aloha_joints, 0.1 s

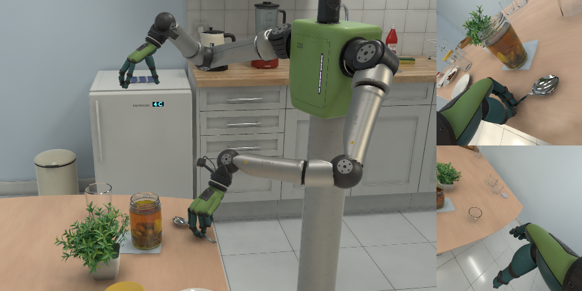R joints 58 55 -35 105 58 -90 30, 576 -327 368, 0 0 -100, 100 5 0, 96, tips 15 -12 123, 21 106 124, 4 106 125, -13 107 122, -28 104 102. L joints 34 23 -56 87 7 -76 68, 578 123 17, -1 0 -100, -96 -28 1, 5, tips 15 -36 125, 24 -56 126, 7 -56 126, -10 -40 59, -21 -40 53. Camera 1178 1304 771, -46 -82 -34, -88 48 1
[0.595, 0.395, -0.969, 1.517, 0.118, -1.319, 1.185, 0.05, 0.015, -0.036, 0.125, 0.024, -0.056, 0.126, 0.007, -0.056, 0.126, -0.010, -0.040, 0.059, -0.021, -0.040, 0.053, 1.019, 0.964, -0.602, 1.834, 1.016, -1.566, 0.517, 1.00, 0.015, -0.012, 0.123, 0.021, 0.106, 0.124, 0.004, 0.106, 0.125, -0.013, 0.107, 0.122, -0.028, 0.104, 0.102]

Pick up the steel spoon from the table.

[0.552, 0.318, -0.941, 1.526, 0.002, -1.500, 1.374, 0.00, 0.016, -0.045, 0.122, 0.023, -0.053, 0.124, 0.006, -0.051, 0.124, -0.010, -0.041, 0.058, -0.021, -0.040, 0.053, 1.019, 0.964, -0.602, 1.833, 1.016, -1.566, 0.516, 1.00, 0.015, -0.012, 0.123, 0.021, 0.106, 0.124, 0.004, 0.106, 0.125, -0.013, 0.107, 0.122, -0.028, 0.104, 0.102]
